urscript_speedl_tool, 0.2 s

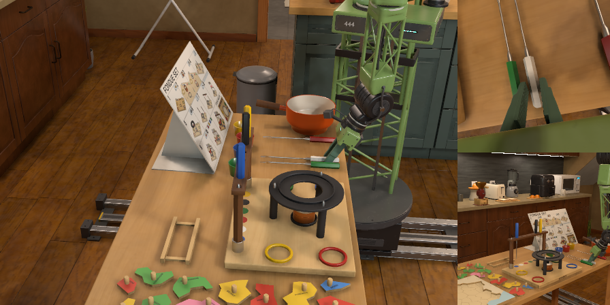R 301 879 1529, -48 87 5, 10 0 99, 22. Base. Camera 885, 0 49 87, 100 0 0

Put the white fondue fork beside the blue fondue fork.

speedl(in_tool([0.000, 0.000, 0.000, -0.02, -0.03, -0.01]), a=5)
rq_move(254)
set_base([0.000, 0.000, 0.00])
